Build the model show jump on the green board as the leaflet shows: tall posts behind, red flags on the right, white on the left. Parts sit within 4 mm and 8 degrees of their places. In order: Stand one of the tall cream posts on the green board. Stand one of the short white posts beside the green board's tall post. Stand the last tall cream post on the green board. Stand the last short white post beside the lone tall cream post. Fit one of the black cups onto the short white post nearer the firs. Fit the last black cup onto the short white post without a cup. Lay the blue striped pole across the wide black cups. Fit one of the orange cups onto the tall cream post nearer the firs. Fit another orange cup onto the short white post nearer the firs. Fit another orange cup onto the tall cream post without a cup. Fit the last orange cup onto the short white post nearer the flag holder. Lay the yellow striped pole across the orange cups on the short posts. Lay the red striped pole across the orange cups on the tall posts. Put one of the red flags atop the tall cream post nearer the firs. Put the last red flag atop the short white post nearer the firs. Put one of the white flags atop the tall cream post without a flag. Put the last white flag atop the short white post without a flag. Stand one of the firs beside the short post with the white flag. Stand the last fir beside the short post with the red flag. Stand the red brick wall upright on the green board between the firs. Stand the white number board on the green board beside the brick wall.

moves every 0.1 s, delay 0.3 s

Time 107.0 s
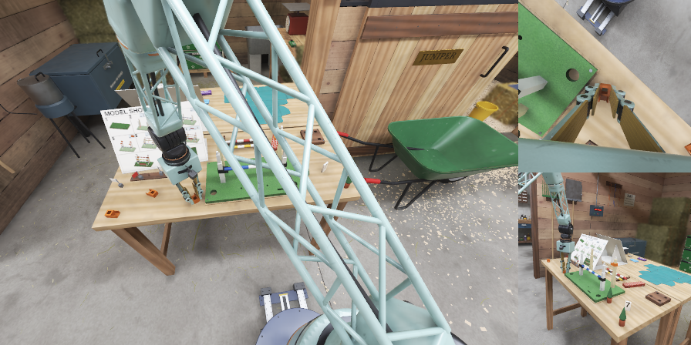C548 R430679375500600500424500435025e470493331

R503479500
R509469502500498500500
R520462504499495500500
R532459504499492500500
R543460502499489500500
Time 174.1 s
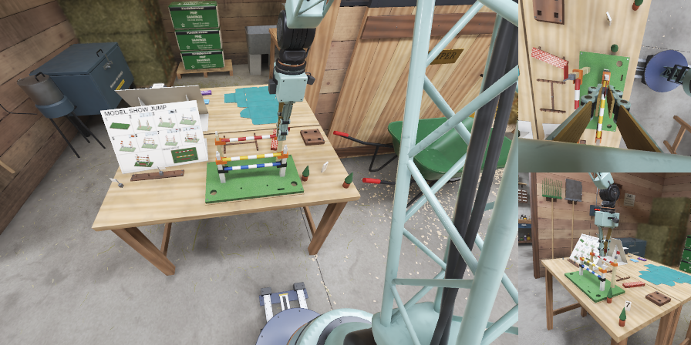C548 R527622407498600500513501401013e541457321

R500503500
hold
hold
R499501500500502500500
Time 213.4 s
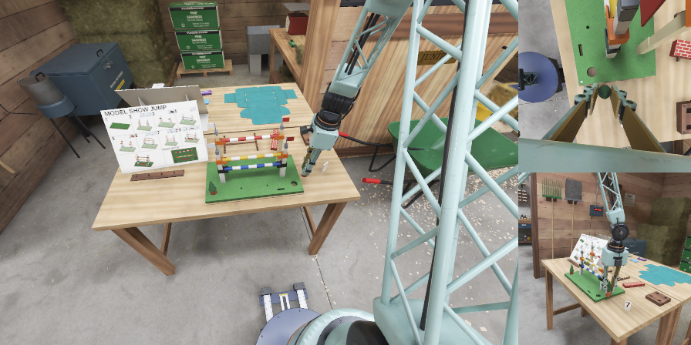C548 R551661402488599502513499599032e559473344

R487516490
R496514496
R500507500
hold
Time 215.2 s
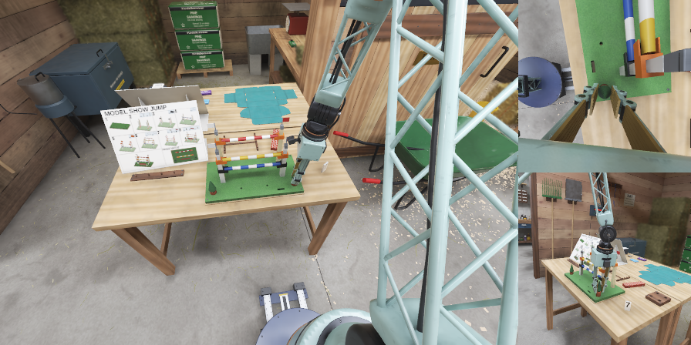C548 R542669394488599501513500599032e553476348

hold
hold
hold
hold
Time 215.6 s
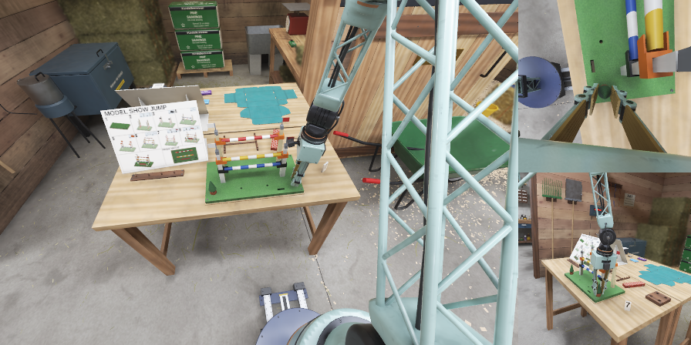C548 R542672394488599502513500599032e553478350

R500501500500500500520
hold
hold
hold
hold
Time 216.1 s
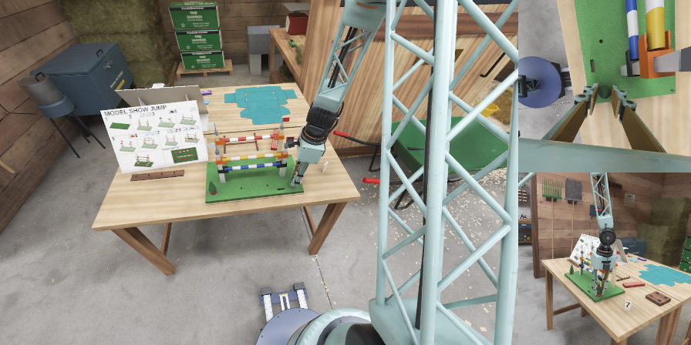C548 R542672394488599501513500599035e553478350

R500500500
R501496500
R502488500
R502480500
R503476500
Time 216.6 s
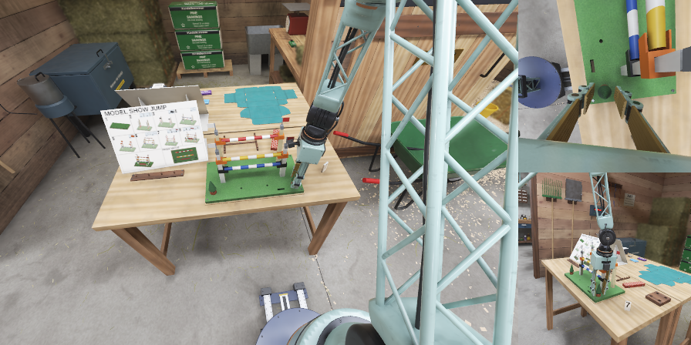C548 R542672394488599501513500599052e553478350

R503472499
R504465499
R505458500500499499500
R505452503500496498500
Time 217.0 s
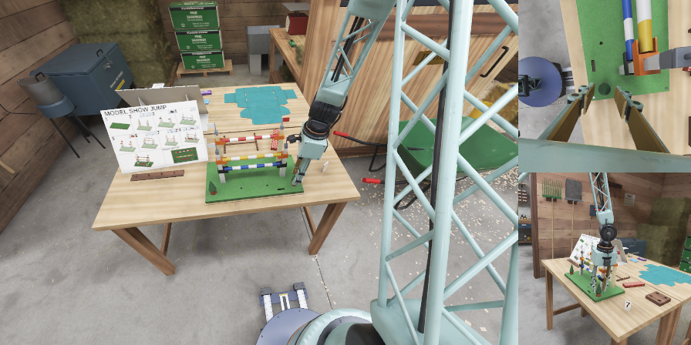C548 R543663394488599502513500599052e554471342

R504454511500491497500
R503463522499485494500
R506478533499479492500
R510491539498474490500
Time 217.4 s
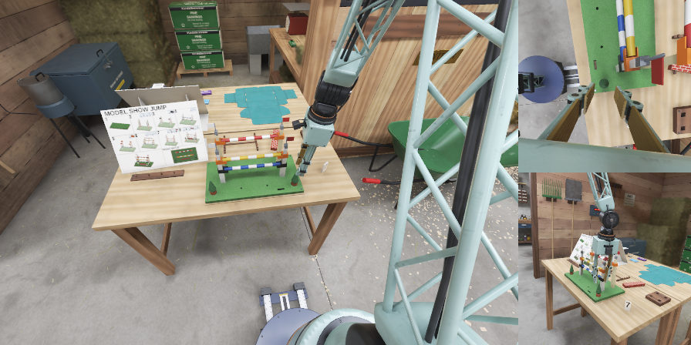C548 R545643396490599503507498600052e554461328

R515498541498472489513
R516503540498471489500
R517505536497471489527
R518507534497471489500
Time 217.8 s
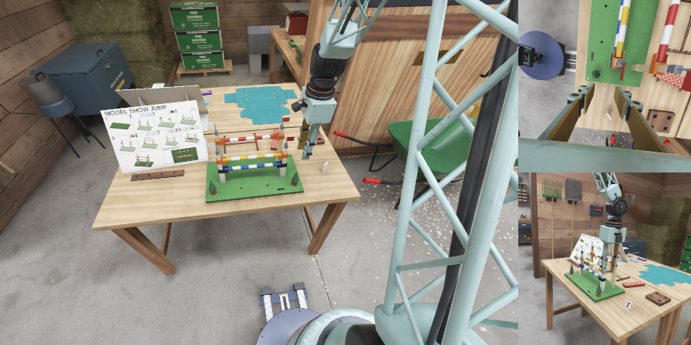C548 R548636408500600499477501597052e550464333

R516509533496471488523
R515509532494471488500
R513511532493471489515
R511512532492471489500
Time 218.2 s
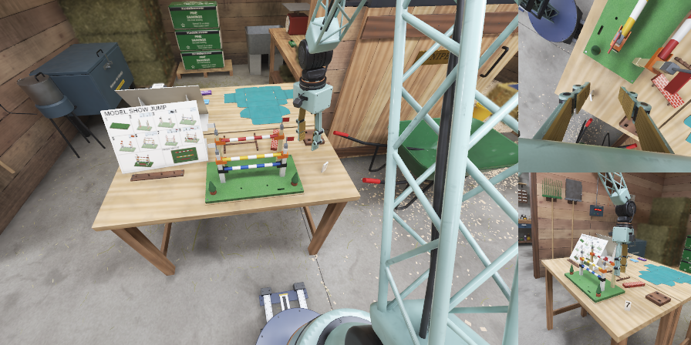C548 R556638423515599496440512579082e547473344

R507512532491471489516
R502513531490471489500
R498515530489472489515
R492516529487472490500
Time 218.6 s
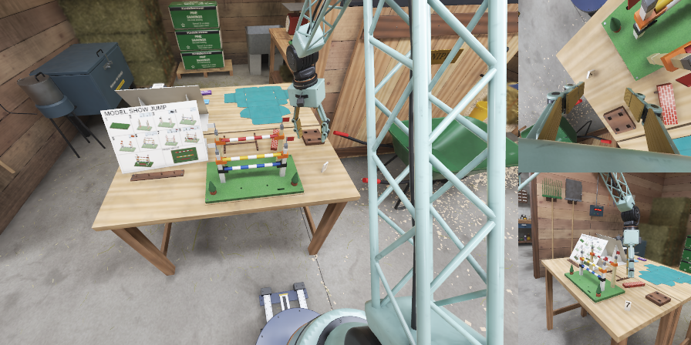C548 R561642438533594494415532541112e542484356

R485516526486473490515
R482515523485473490500
R477515521484474490516
R474515519484475490500
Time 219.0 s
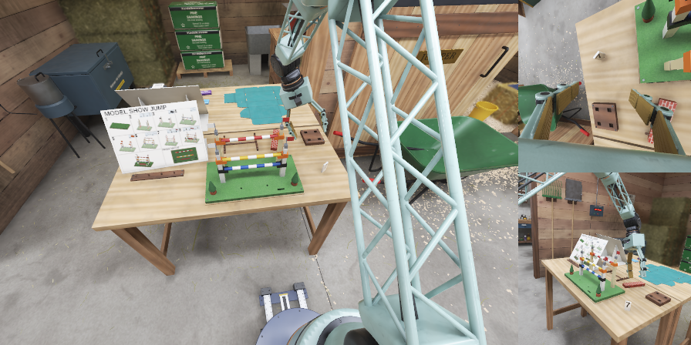C548 R558648450547588491412547498135e533499367

R472516516482475490516
R471515514481476491500
R469516515480477491516
R468515514479478491500
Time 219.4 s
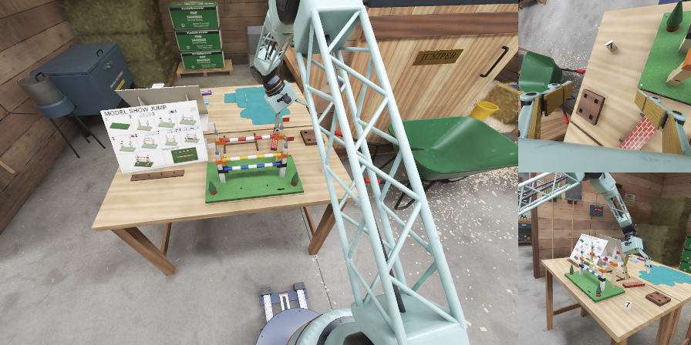C548 R548653458561578490427551455160e520515376

R466516514479479491500
R466518514478480492500
R466520516478481492500
R466521517478483492500
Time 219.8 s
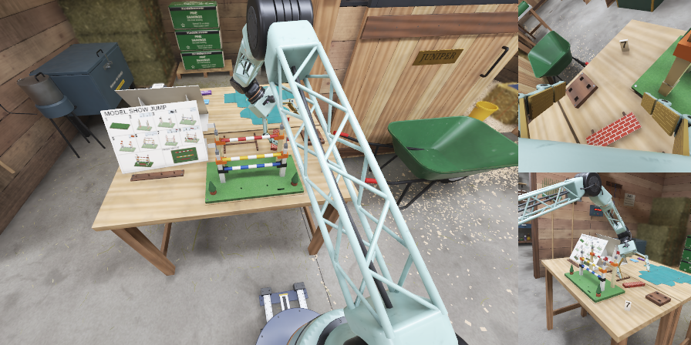C548 R537658463571569489449541424176e505535382

R468521518480485492500
R474522519484488493500
R480521519487490494500
R487520517491493496500
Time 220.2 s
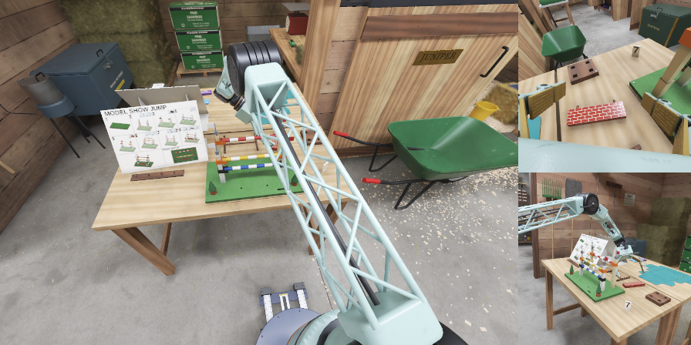C548 R523665470580558487473516405176e493562386

R494519514496496497500
R499515509
R500509505500498498500
R500503501
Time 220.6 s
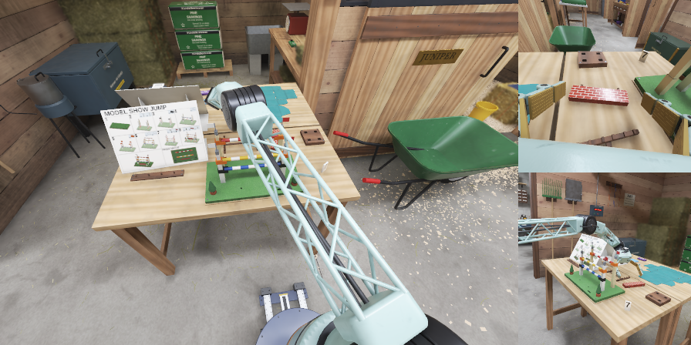C548 R515673478585551486484500401176e489589388

hold
hold
R508506499
R516512497
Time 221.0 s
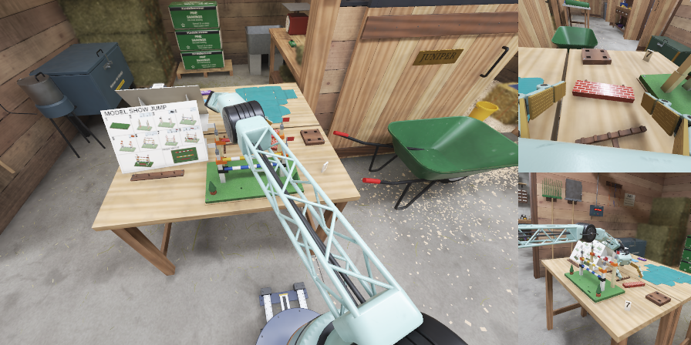C548 R516675480586550487486500401176e488593388

R522515497
R521514497
R518510498
R513506498500500501484
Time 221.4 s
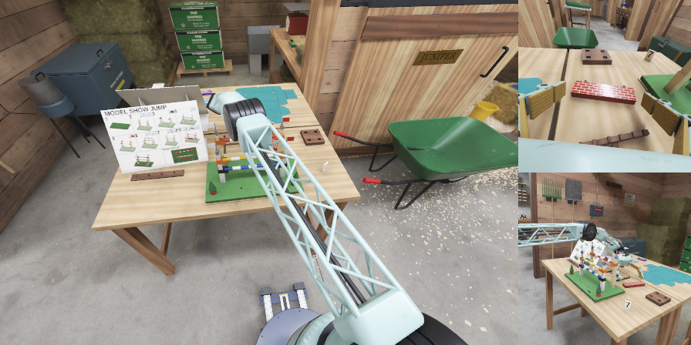C548 R521679479586549488486500401176e491590389

R506503499
hold
hold
hold
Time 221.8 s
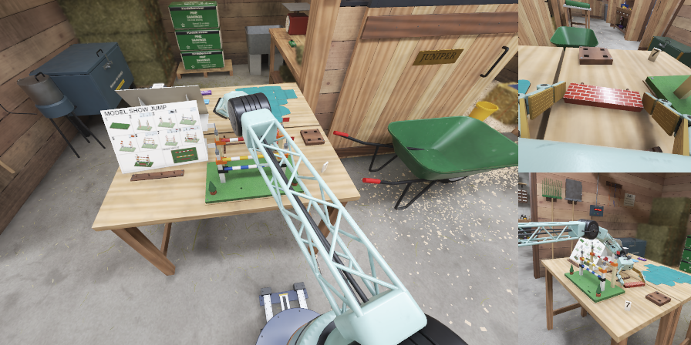C548 R527682478586549488486500401171e493587390

hold
R500500500
R500494500
R500486500
R500476500
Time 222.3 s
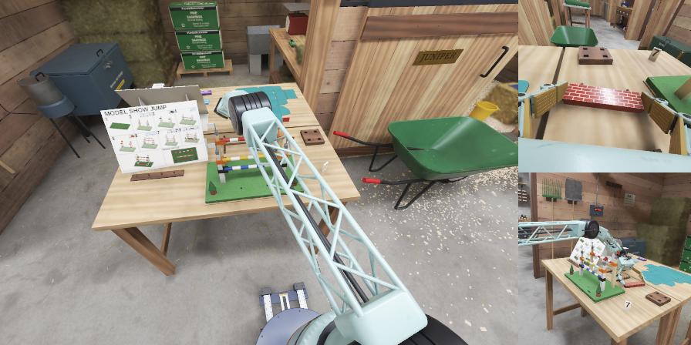C548 R527682478586550488486500401169e494586390

R500470500
R499466499501501501500
R498466498501502502500
R492465492501505505500
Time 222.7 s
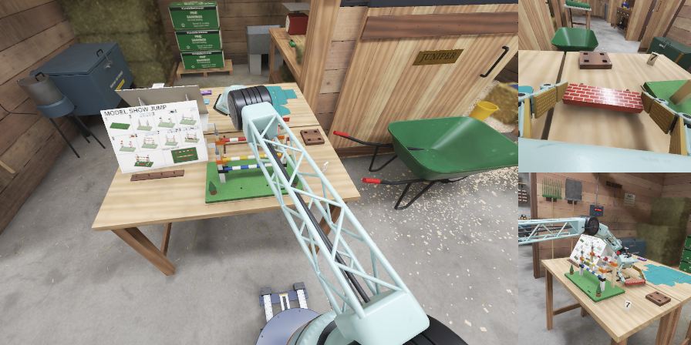C548 R527672478586550488486500401169e494578390

R486463487502508508500
R480459481504511512500
R476456478504513514500
R473453475504515516500
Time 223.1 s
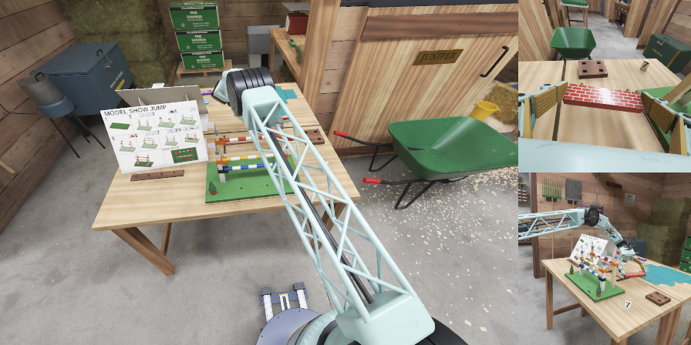C548 R523657474581557485480502402169e495563387

R472455474504515517500
R472456471505515517500
R472459469506514518500
R474464467506514518500
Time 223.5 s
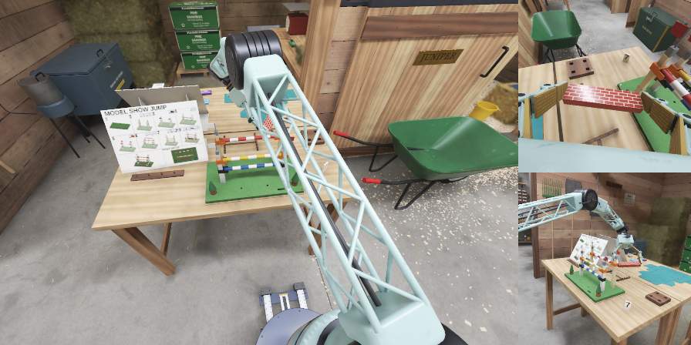C548 R512638463563574477461504408169e498539381

R477470466506514517500
R480477464506515517500
R482482460506515517500
R483486455506516517500
